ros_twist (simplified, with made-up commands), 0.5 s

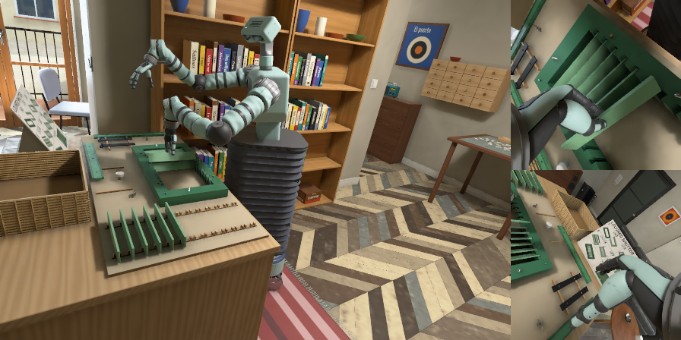R 613 -25 300, 0 0 -100, 70 72 0, 81, tips 13 -10 103, 18 89 104, 3 90 105. L 432 262 82, -21 56 -80, -46 67 58, 1, tips 11 -30 104, 19 -43 106, 5 -46 105. Base. Camera 275 1520 600, -15 -90 -40, -99 11 13

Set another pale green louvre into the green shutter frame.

right_twist: {linear: {x: 0.000, y: 0.000, z: 0.000}, angular: {x: 0.00, y: 0.00, z: 0.00}}
right_gripper: {position: 0.081}
right_thumb: {thumb_x: 0.000, thumb_y: 0.000, thumb_z: 0.000}
right_index: {index_x: 0.000, index_y: 0.000, index_z: 0.000}
right_middle: {middle_x: 0.000, middle_y: 0.000, middle_z: 0.000}
left_twist: {linear: {x: -0.006, y: 0.010, z: -0.015}, angular: {x: 0.00, y: -0.02, z: -0.02}}
left_gripper: {position: 0.000}
left_thumb: {thumb_x: 0.000, thumb_y: 0.000, thumb_z: 0.000}
left_index: {index_x: 0.000, index_y: 0.000, index_z: 0.000}
left_middle: {middle_x: 0.000, middle_y: 0.000, middle_z: 0.000}
cmd_vel: {linear: {x: 0.000, y: 0.000}, angular: {z: 0.000}}
